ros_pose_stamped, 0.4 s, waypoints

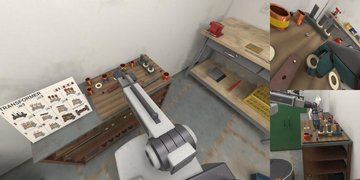R 642 -16 31, 0 0 -100, 33 -94 0, 52, tips 15 14 122, 21 80 123, 4 81 123, -12 75 119, -27 76 107. Base. Camera 22 149 837, 54 -18 -82, -32 -95 0
pose: {position: {x: 0.6423, y: -0.0161, z: 0.0311}, orientation: {x: -0.986, y: -0.169, z: -0.001, w: 0.001}}
gripper: {position: 0.0517}
thumb: {thumb_x: 0.0151, thumb_y: 0.0141, thumb_z: 0.1221}
index: {index_x: 0.0211, index_y: 0.0804, index_z: 0.1230}
middle: {middle_x: 0.0035, middle_y: 0.0813, middle_z: 0.1232}
ring: {ring_x: -0.0123, ring_y: 0.0745, ring_z: 0.1192}
little: {little_x: -0.0273, little_y: 0.0759, little_z: 0.1073}
base: {forward: 0.0000, left: 0.0000, turn_left: 0.000}

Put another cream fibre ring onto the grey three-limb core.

pose: {position: {x: 0.6676, y: -0.0350, z: 0.0911}, orientation: {x: -0.985, y: -0.173, z: -0.001, w: 0.000}}
gripper: {position: 0.0368}
thumb: {thumb_x: 0.0150, thumb_y: 0.0168, thumb_z: 0.1213}
index: {index_x: 0.0211, index_y: 0.0782, index_z: 0.1230}
middle: {middle_x: 0.0045, middle_y: 0.0784, middle_z: 0.1233}
ring: {ring_x: -0.0123, ring_y: 0.0749, ring_z: 0.1192}
little: {little_x: -0.0272, little_y: 0.0767, little_z: 0.1077}
base: {forward: 0.0002, left: 0.0002, turn_left: 0.000}
